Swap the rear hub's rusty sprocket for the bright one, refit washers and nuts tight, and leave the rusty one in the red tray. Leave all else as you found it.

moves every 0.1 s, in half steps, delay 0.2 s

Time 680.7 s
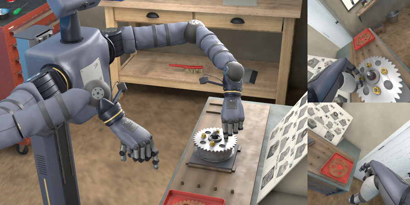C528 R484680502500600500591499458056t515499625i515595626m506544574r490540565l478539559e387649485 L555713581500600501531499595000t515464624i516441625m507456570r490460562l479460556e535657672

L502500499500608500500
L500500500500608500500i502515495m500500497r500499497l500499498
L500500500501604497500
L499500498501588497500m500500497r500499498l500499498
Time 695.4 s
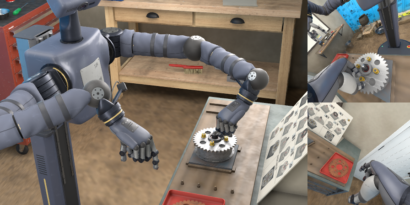C528 R484680502500600500591500458056t515499625i515595626m506544574r490540565l478539559e387650485 L555713581500600501573499569010t517471625i516437625m507455563r490458556l478458551e535659661

L500498500497406499500t498500500i499500500m500500505r500501507l501503505
L500500500497414499500m500500504l501502504e492446553
L500500500497422499500r500501505l500500503
L500498500497430499500m500500502r500500502l500500502e489426509
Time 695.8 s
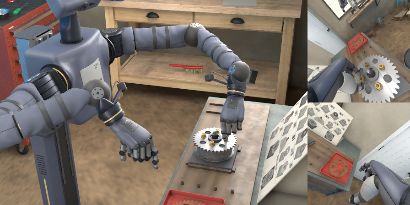C528 R484680502500600500591500458056t515499625i515595626m506544574r490540565l478539559e387650485 L555713581500600501518499598009t516471625i515436625m507457568r490459562l479461556e534651677

L498498501498442501500m500500502r500500502l500500502
L497498499498458501500m500500502
L500502500500474500500m499500502
L502500499500488500500m499500502
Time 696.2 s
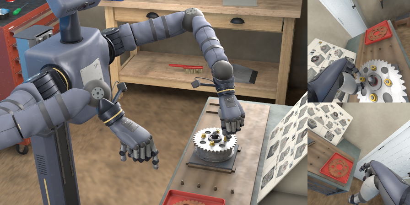C528 R484680502500600500591500458056t515499625i515595626m506544574r490540565l478539559e387649485 L555712581500600500471500596009t515471625i515436625m507457571r490460566l478461559e532638678

hold
Lm500499502
hold
L500500500t500493499i501505500
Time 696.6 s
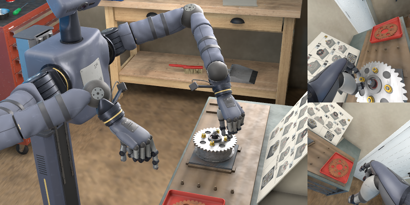C528 R484680502500600500591500458056t515499625i515595626m506544574r490540565l478539559e387649485 L555713580500600500463500593009t515471625i515436625m506457574r490460566l478461559e532636677

L500504500
L500506500502502499500
Lt500501500i500505500
L500502500500512500500t500499499i500502499
L500502500500536500500t501493498i501507498m500500499r500500499l501500499
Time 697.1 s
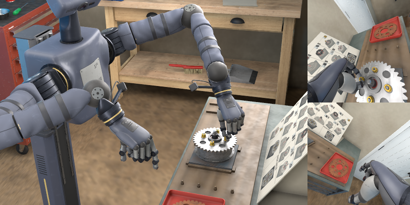C528 R484680502500600500591499458056t515499625i515595626m506544574r490540565l478539559e387649485 L555713580500600501465500594003t515467624i516441626m506457574r490460566l478461559e532637677

L501504502500558500500t501486496i502511496m500500497r500500497l501500497
L501502502500570500500t501485495i502513495
L501500502500574500500m500500497r500500497
L500502500501582502500t501487496i502513495m500500497r500500497l501500498
